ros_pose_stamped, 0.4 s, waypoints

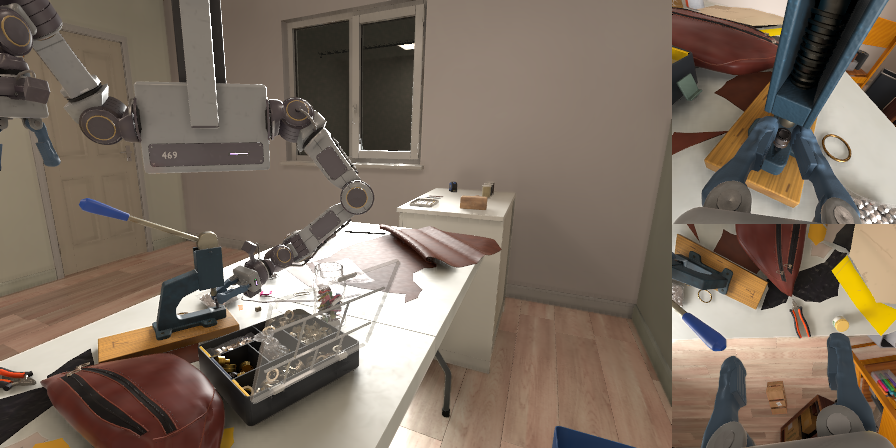R 380 -250 328, 0 0 -100, 86 -50 0, 72. L 219 6 8, 50 -82 -26, -85 -52 -1, 12. Base. Camera 1061 55 363, -94 25 -23, 26 96 -1
right_pose: {position: {x: 0.3802, y: -0.2500, z: 0.3283}, orientation: {x: -0.867, y: -0.498, z: 0.000, w: 0.002}}
right_gripper: {position: 0.0720}
left_pose: {position: {x: 0.2194, y: 0.0063, z: 0.0079}, orientation: {x: 0.691, y: -0.390, z: 0.532, w: 0.296}}
left_gripper: {position: 0.0120}
base: {forward: 0.0000, left: 0.0000, turn_left: 0.000}

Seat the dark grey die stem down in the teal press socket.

right_pose: {position: {x: 0.3804, y: -0.2495, z: 0.3283}, orientation: {x: -0.867, y: -0.498, z: 0.000, w: 0.002}}
left_pose: {position: {x: 0.2236, y: 0.0008, z: 0.0062}, orientation: {x: 0.691, y: -0.390, z: 0.532, w: 0.296}}
left_gripper: {position: 0.0003}
base: {forward: 0.0000, left: 0.0001, turn_left: 0.000}
